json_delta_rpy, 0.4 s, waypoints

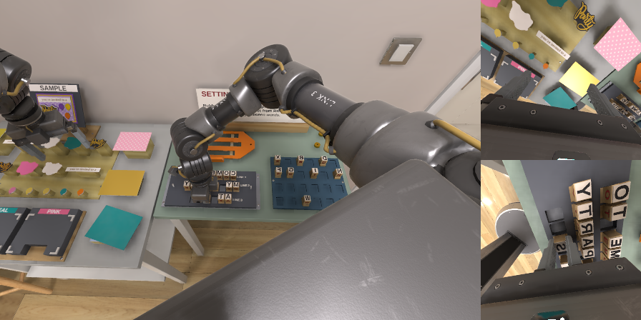R 448 -84 35, 0 0 -100, 87 -50 0, 20. L 701 236 206, 1 0 -100, -10 -100 0, 110. Base. Head -28 55. Camera 113 -34 717, 50 -27 -82, -47 -88 0

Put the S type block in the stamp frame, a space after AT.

{"right": {"position": {"x": -1.2, "y": -0.4, "z": -1.2}, "rotation": {"roll": 0.0, "pitch": 0.1, "yaw": 0.0}, "grip": 0.30}, "left": {"position": {"x": 0.2, "y": -0.2, "z": -0.2}}}
